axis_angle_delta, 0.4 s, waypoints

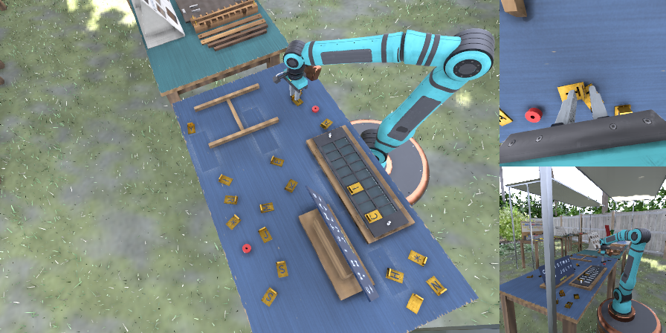R 267 -341 875, -1 0 -100, -8 -100 0, 24. Base. Camera 904 352 1918, -22 -44 -87, -80 60 -10

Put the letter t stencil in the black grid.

position: 0.0 -0.1 0.0; rotation: -0.08 -0.19 0.98 0.5; gripper: 0.0
